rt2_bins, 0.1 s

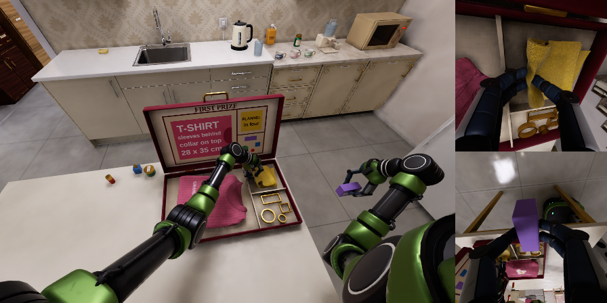R 428 -551 167, -2 26 -97, -100 -7 0, 28, tips 0 -27 146, 12 18 146, -12 19 147. L 608 -197 48, 1 -24 -97, 5 -97 24, 5, tips 0 9 146, 12 -13 148, -12 -12 147. Base. Head -6 49. Camera 112 -11 819, 65 -6 -75, -10 -100 0

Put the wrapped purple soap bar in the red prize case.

0 128 128 128 128 128 128 229 128 128 128 128 128 128 128 128 128 128 129 129 126 128 128 255 128 128 128 128 128 128 128 128 128 128 128 128 128 128
